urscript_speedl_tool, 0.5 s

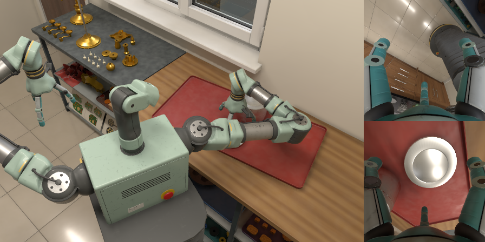R 230 1031 967, 0 100 0, -100 0 -1, 142, tips 0 -93 141, 80 47 140, -80 47 141. L -481 802 826, 0 100 0, 90 0 44, 142, tips 0 82 147, 71 -41 147, -71 -41 147. Base. Camera 1919, 0 73 68, 100 0 0

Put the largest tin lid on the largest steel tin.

speedl(in_tool([0.020, 0.015, 0.037, 0.00, 0.00, 0.00]), a=5) # right
rq_move(0) # right
set_thumb([0.000, 0.000, 0.000]) # right
set_index([0.000, 0.000, 0.000]) # right
set_middle([0.000, 0.000, 0.000]) # right
speedl(in_tool([0.000, 0.000, 0.000, 0.00, 0.00, 0.00]), a=5) # left
rq_move(0) # left
set_thumb([0.000, 0.000, 0.000]) # left
set_index([0.000, 0.000, 0.000]) # left
set_middle([0.000, 0.000, 0.000]) # left
set_base([0.000, 0.000, 0.000])
